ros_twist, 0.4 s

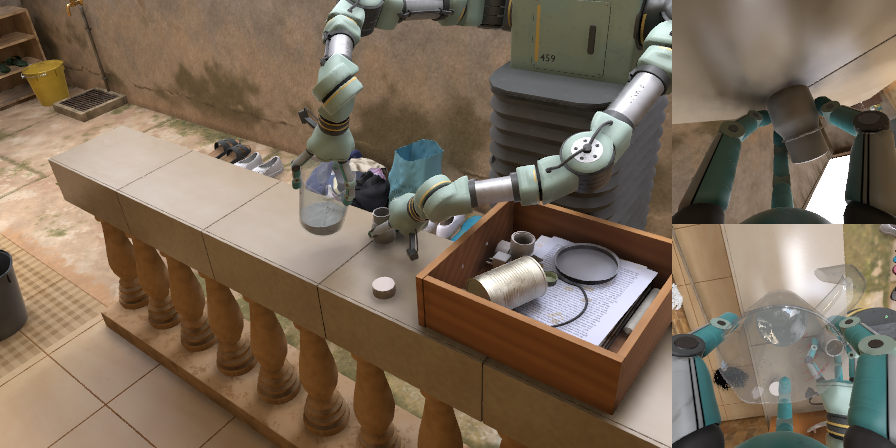R 602 -291 192, -5 -32 -95, -78 60 -16, 109, tips 0 -63 147, 51 31 147, -55 33 147. L 482 -231 33, -22 -74 -64, 97 -25 -3, 42, tips 0 46 147, 14 -16 150, -14 -14 150. Camera 1414 545 842, -59 -60 -55, -65 75 -12

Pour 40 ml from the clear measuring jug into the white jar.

right_twist: {linear: {x: 0.012, y: -0.026, z: -0.019}, angular: {x: 0.13, y: -0.22, z: -1.23}}
right_gripper: {position: 0.094}
right_thumb: {thumb_x: 0.000, thumb_y: 0.000, thumb_z: 0.000}
right_index: {index_x: 0.000, index_y: 0.000, index_z: 0.000}
right_middle: {middle_x: 0.000, middle_y: 0.000, middle_z: 0.000}
left_twist: {linear: {x: 0.000, y: 0.000, z: 0.000}, angular: {x: 0.00, y: 0.00, z: 0.00}}
left_gripper: {position: 0.026}
left_thumb: {thumb_x: 0.000, thumb_y: 0.000, thumb_z: 0.000}
left_index: {index_x: 0.000, index_y: 0.000, index_z: 0.000}
left_middle: {middle_x: 0.000, middle_y: 0.000, middle_z: 0.000}
